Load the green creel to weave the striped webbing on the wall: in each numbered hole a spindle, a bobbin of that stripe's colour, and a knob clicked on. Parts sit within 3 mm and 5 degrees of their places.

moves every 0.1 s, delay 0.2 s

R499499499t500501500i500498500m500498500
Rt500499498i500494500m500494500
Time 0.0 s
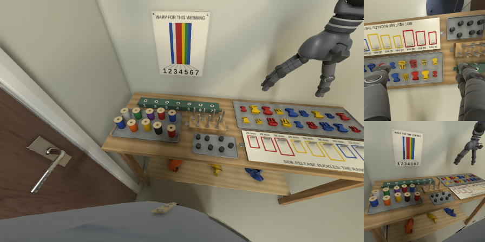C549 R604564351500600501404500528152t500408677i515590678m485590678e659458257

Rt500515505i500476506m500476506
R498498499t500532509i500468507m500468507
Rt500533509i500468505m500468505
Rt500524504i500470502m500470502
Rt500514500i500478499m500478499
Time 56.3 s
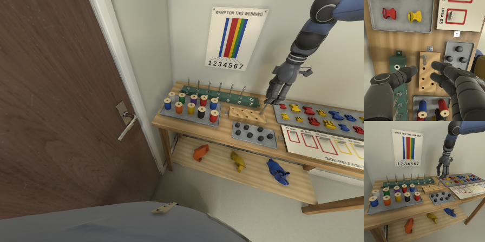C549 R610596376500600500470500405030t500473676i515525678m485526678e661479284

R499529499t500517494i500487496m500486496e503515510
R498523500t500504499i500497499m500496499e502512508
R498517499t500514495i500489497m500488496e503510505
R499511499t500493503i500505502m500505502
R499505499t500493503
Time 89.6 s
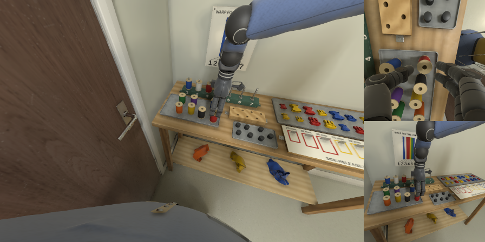C549 R545608369500600500470500405047t500465676i515534678m485535678e631479318

R499507499t500505500i500495500m500495500
R499503499t500505500i500495500m500495500
Rt500501500i500495500m500495500
Rt500499500i500499500m500495500
Rt500509498i500493498m500494498
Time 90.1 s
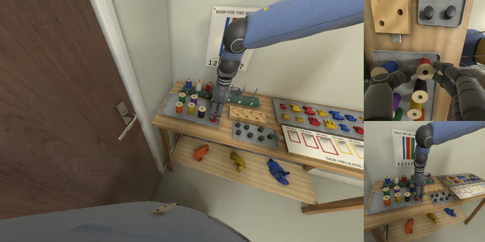C549 R545614369500600500470500405035t500471677i515528678m485528678e631483320

Rt500519494i500487496m500488496
R499498499t500523492i500484495m500486495
R499486499t500517494i500487496m500488496e499491495
R499472502t500517494i500486496m500487496
R502464512t500518493i500485495m500485495
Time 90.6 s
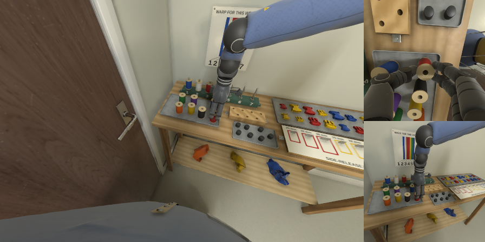C549 R545614369500600500470500405031t500473676i515527678m485526678e631483320

R506464523t500519493i500484495
R510467535t500522492i500482494m500483494
R512470543t500524490i500480493m500481493e489489500
R513474546e485491504
R514475547t500524491e483493507
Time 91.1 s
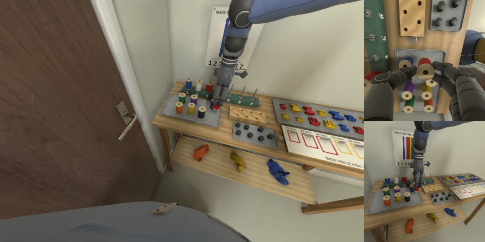C549 R548597380499600500470500405030t500473676i515526678m485526678e630475316

R514478546500500500500e482496509
R514479547
R514481547
R513483546
R510491536
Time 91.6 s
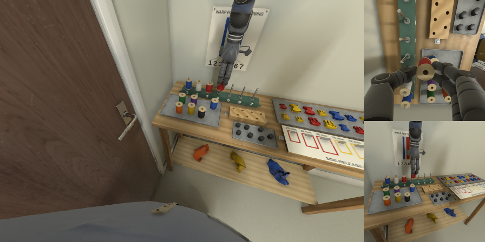C549 R557585406499600498470498405030t500474676i515526678m485526678e620471319

R507498525
R504501512
R501500503
hold
R498498499
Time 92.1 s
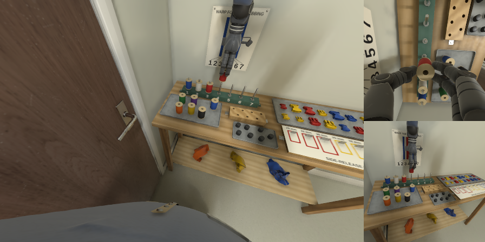C549 R561582420499600499470498405030t500474676i515526678m485526678e612472324

hold
hold
R499502499500500499500
R499506499e494503506
R498507500
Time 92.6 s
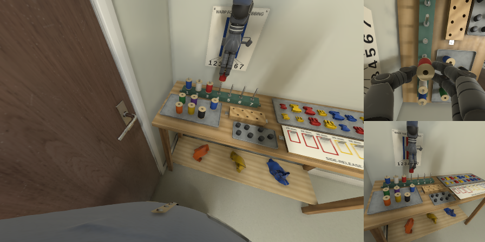C549 R561582420499600499470499405030t500474676i515526678m485526678e612472324

R498506500
R498506499500500500500
R499508499
R498515499
R498523499
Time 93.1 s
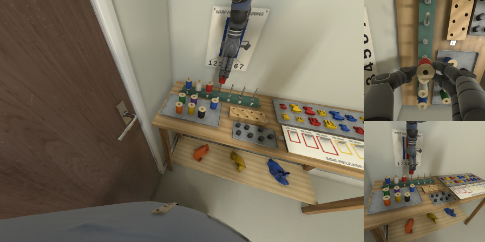C549 R561587420500600499470499405030t500474676i515526678m485526678e612473325

R499528499
R499529499
R499525499
R499520499
R499513498
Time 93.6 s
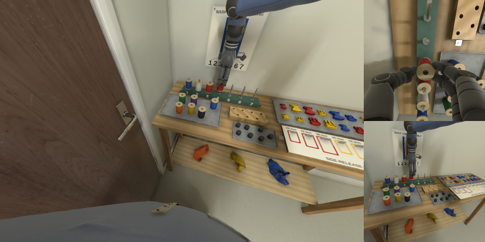C549 R561600420500600499470499405030t500474676i515526678m485526678e614481329

R499507499e498505504
hold
hold
hold
R499499499t500518494i500485496m500486496
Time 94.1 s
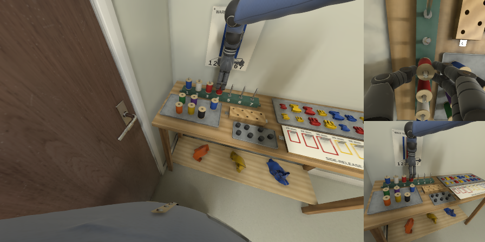C549 R561606420500600499470499405030t500474676i515526678m485526678e614484331

R499498499t500506498i500495499m500495499
Rt500499500i500501500m500501500
Rt500498500i500502500m500502500
Rt500497500i500503500m500503500
R499496499t500496500i500504500m500504500
R498485499t500490500i500510500m500510500
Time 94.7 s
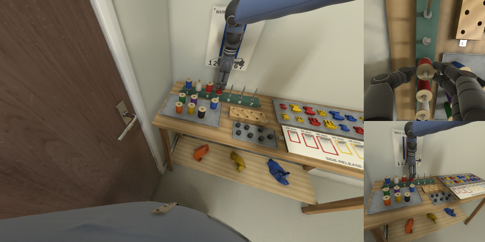C549 R561606420500600499470499405034t500471676i515528678m485528678e615484330

R497473498i500508500
R490472493500502500500t500494500m500506500
R481479485500505500500
R469489476500508499500
R460496469500510499500e496498501
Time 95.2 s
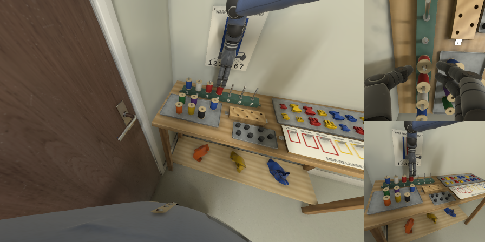C549 R560597419500600499468499405054t500461676i515537678m485537678e614480328

R456503466500511500500e496502504
R456506466499511500500e496506506
R457509466499511500500e494509508
R456510466500511501500e493509509
R456511466500511501500
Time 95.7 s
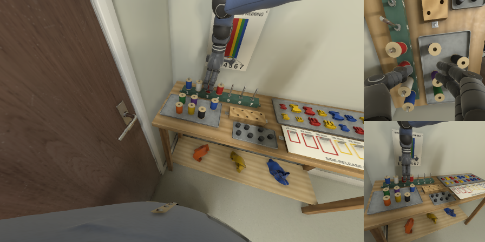C549 R540597404501600500452500412054t500461676i515538678m485538678e613478328

R457511467500511500500
R463512471499509500500
R471511478499507501500
R484507488
R495502495
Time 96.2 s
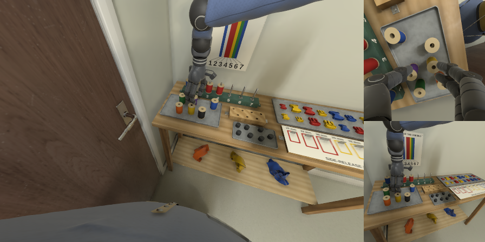C549 R519603387501600500436501423054t500461676i515538678m485538678e607482334

R499498499500500500500
hold
R498500500t500504500i500495500m500495500
R498508500t500505500i500494500m500494500
R498517500e498510506
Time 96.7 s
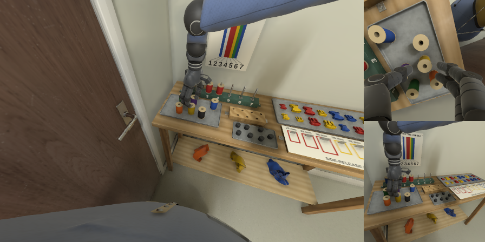C549 R515605384500600500433500426054t500461676i515538678m485538678e606484335

R499519499t500505500i500494500m500494500
R499516499t500505500i500494500m500494500
R499512499t500505500i500494500m500494500
R499508499t500505500i500494500m500494500
R498504499t500501500i500499500m500494500
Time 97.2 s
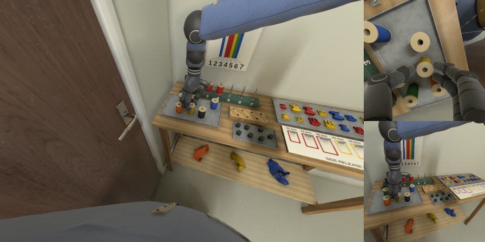C549 R515613384500600500433500425039t500468676i515530678m485529678e605488337

Rt500503499i500496499m500497499
Rt500513496i500490497m500491497
Rt500522492i500483494m500485494
Rt500525491i500481494m500482494
R499497499i500481494m500482494
R499484499
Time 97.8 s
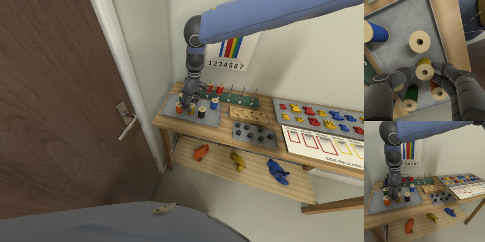C549 R515615384500600500433500425031t500472676i515525678m485524678e605490338

R501468500
R510458505500498500500e506476484
R521458510500496500500e511475481
R533463516500494500500
R541470520500492500500
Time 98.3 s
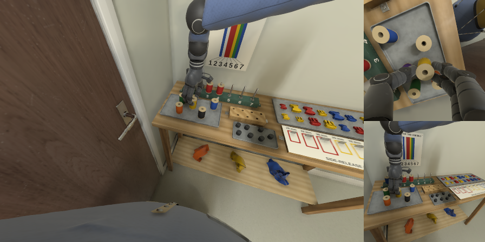C549 R518602386500600500435500424030t500472676i515525678m485524678e607483334

R545476523500491500500
R546479524500491500500
R547483524500491499500e512491487
R547485524500490499500e509491488
R547485523500490499500e508493490
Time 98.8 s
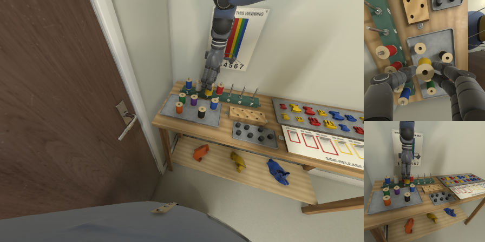C549 R541588397499600500447499415030t500472676i515525678m485524678e617475324

R548487523500491499500e508496492
R549489524500491499500e506497494
R547491524500491500500e504499497
R538496519501492500500
R527501514501494499500
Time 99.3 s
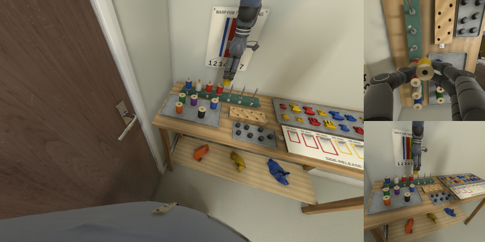C549 R567582410499600498463498407030t500472676i515525678m485524678e622471318

R513502506
hold
hold
R498498499
hold
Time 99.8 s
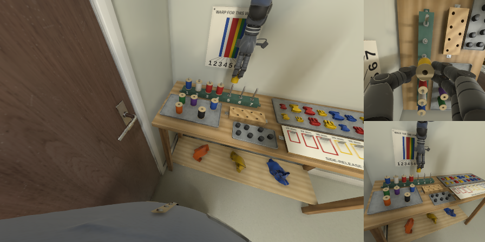C549 R577583415499600499470499405030t500472676i515525678m485524678e623472317

hold
R498503499
R498507499500500499500
R498508498
R498506499
R499505499
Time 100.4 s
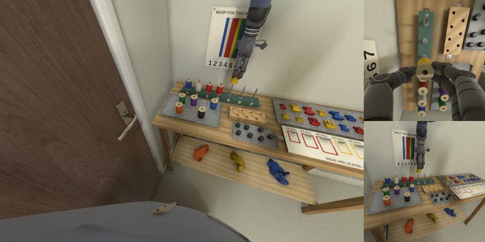C549 R577584415500600499469499405030t500472676i515525678m485524678e623473318

R499508499
R499515499
R499522499
R499528499
R498530499e503517509
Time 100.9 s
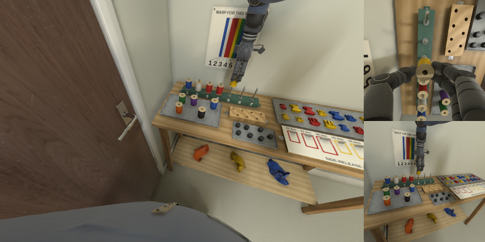C549 R577590415501600499469499405030t500472676i515525678m485524678e624476320

R498526499
R499519499
R499512499
R499507499
R499502499
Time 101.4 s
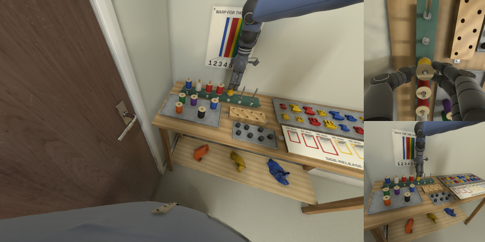C549 R577604415501600499470499405030t500472676i515525678m485524678e626483323

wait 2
Rt500518494i500486495m500486496
R499498499t500506499i500495499m500495499
Rt500499500i500501500m500501500
Rt500498500i500502500m500502500
Rt500497500i500503500m500503500
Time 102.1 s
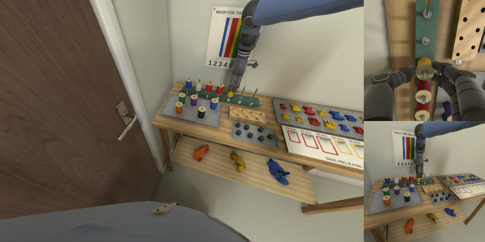C549 R577606415500600499469499405032t500471676i515526678m485525678e626484323

R498496500t500496500i500504500m500504500
R498485500t500490500i500511500m500512500
R497473499t500493500i500509500m500510500
R489470498500502500500
R478475497500504500500
R464483496500506500500e482494507
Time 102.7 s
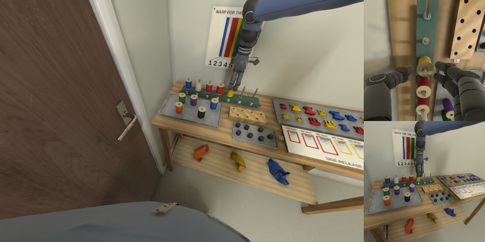C549 R577601415500600499469499405051t500462676i515536678m485535678e626481322

R453490495500508500500e478497512
R447496494500510500500
R447499494500510500500
R448502494500509500500
R447503494500509500500
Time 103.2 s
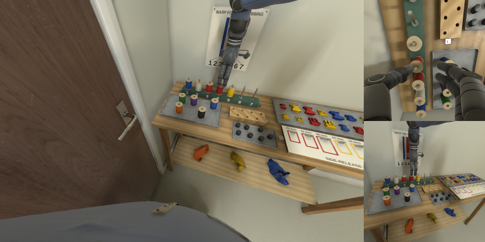C549 R558593413500600499458499409054t500461676i515538678m485538678e617478325

R447505493500510500500e473508517
R448506493500510500500e472508517
R447507493500509500500e472511517
R448508494500509501500e471513518
R449510494500509501500
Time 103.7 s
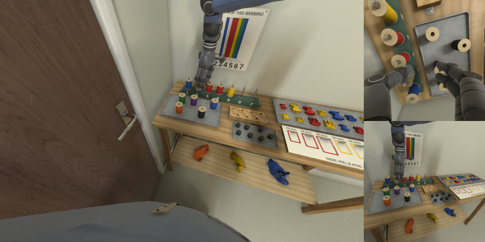C549 R531596410501600499442500418054t500461676i515538678m485538678e604481334

R451512495501509500500
R461516495501507500500
R472516496500505500500
R486510497
hold
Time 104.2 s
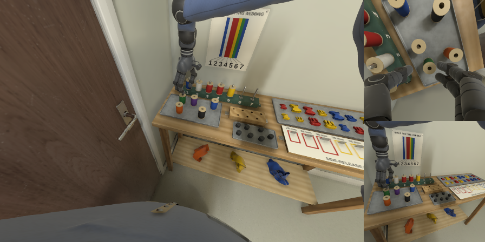C549 R506602407501600500430501429054t500461676i515538678m485538678e589487342

hold
hold
hold
hold
R499508500t500505500i500494500m500495500
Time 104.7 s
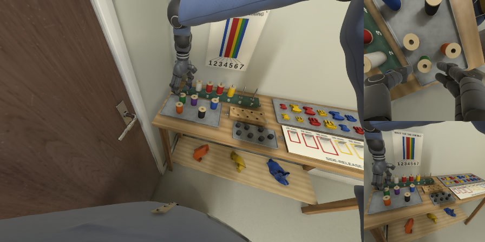C549 R502605407500600500428500430054t500461676i515538678m485538678e586489344

R499516499
R498519499i500494500m500495500e500512505
R498516499t500505500i500494500m500494500e499509504
R499511499t500505500i500494500m500495500
R499507499i500494500m500494500
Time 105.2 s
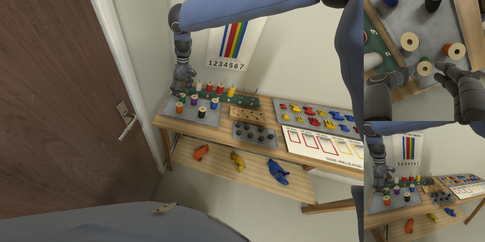C549 R502611407500600500428500430045t500466676i515533678m485534678e587493345

R499503499t500505500i500494500m500494500
R499501499t500499500i500499500m500494500
Rt500501500i500499500m500499500
Rt500509497i500492497m500494497
Rt500519494i500486495m500488496
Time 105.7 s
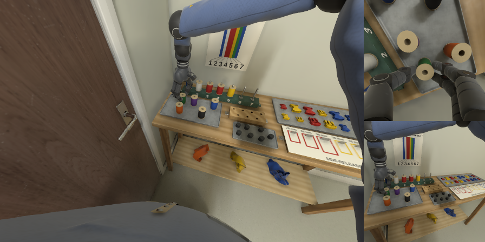C549 R502614407500600500429500430034t500470677i515527679m485526679e586494346

R499497500
R499484500i500487496
R501469499m500488496
R509459499500499500500
R520456499500497500500t500518494i500485496m500487496
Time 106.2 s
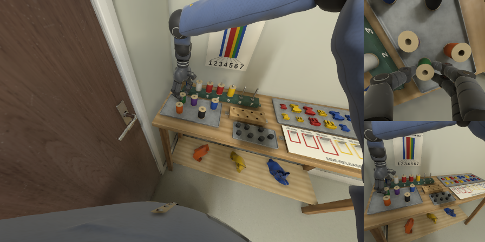C549 R502612407500600500429500430031t500472676i515525678m485525678e587493345

R533462501500495500500t500520493i500484495m500485495e521476482
R543469501500494500500t500522492i500482494m500483495e526479481
R548477501500493500500t500523491i500481493m500482494e530485482
R550482501499492500500e530489482
R551486502499492500500e529491483
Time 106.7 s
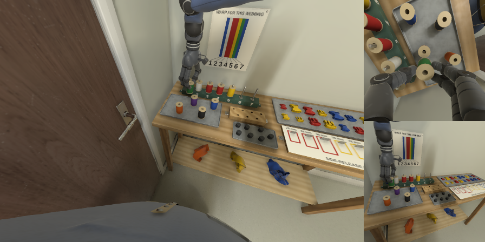C549 R516593407500600500433500426030t500472676i515525678m485525678e596481337

R551489501500492500500e528493483
R552491501500492499500
R552492501500492499500
R552492502500492499500
R552492501500491500500
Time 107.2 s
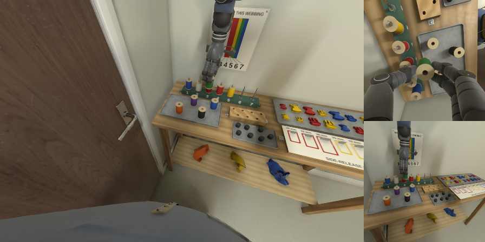C549 R543586408499600500445499416030t500473676i515525678m485525678e613475326

R553493501500491500500e522496483
R553494501500492499500e519495484
R552494501500492499500e517497486
R550494501500492499500e517499487
R545497501500493499500e514501490
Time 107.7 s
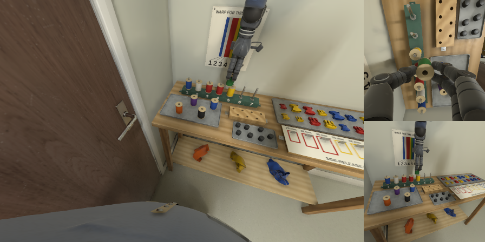C549 R572583409499600499459499409030t500473676i515525678m485525678e626473316

R536499501500495499500e510502493
R519500500500497499500
hold
R498498499
hold
